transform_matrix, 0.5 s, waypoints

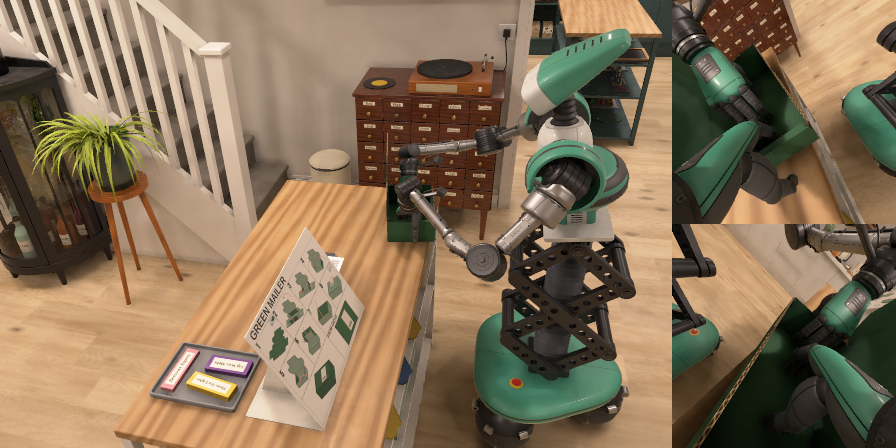R 488 -53 817, 2 1 -100, -19 98 0, 72, tips 15 4 125, 21 91 125, 4 91 125, -13 92 122, -28 92 108. L 459 97 831, -9 24 -97, -17 95 25, 41, tips 15 -23 123, 21 -79 126, 4 -80 126, -13 -79 122, -27 -74 109. Base. Camera 247 1603 1884, 25 -80 -55, -96 -26 -6
right matrix: -0.982 -0.186 0.016 0.488 -0.186 0.983 0.008 -0.053 -0.017 0.005 -1.000 0.817; gripper: 0.072; thumb: 0.015 0.004 0.125; index: 0.021 0.091 0.125; middle: 0.004 0.091 0.125; ring: -0.013 0.092 0.122; little: -0.028 0.092 0.108
left matrix: -0.982 -0.167 -0.090 0.459 -0.184 0.954 0.239 0.097 0.046 0.251 -0.967 0.831; gripper: 0.041; thumb: 0.015 -0.023 0.123; index: 0.021 -0.079 0.126; middle: 0.004 -0.080 0.126; ring: -0.013 -0.079 0.122; little: -0.027 -0.074 0.109
base: 0.000 0.000 0.000

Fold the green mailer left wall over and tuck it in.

right matrix: -0.983 -0.182 0.001 0.489 -0.182 0.983 -0.019 -0.056 0.003 -0.019 -1.000 0.796; gripper: 0.079; thumb: 0.013 -0.002 0.124; index: 0.021 0.092 0.126; middle: 0.003 0.093 0.128; little: -0.028 0.093 0.108
left matrix: -0.980 -0.171 -0.099 0.459 -0.191 0.950 0.247 0.110 0.052 0.261 -0.964 0.828; gripper: 0.023; thumb: 0.016 -0.029 0.122; index: 0.021 -0.068 0.124; middle: 0.004 -0.073 0.125; ring: -0.013 -0.077 0.122; little: -0.027 -0.073 0.108
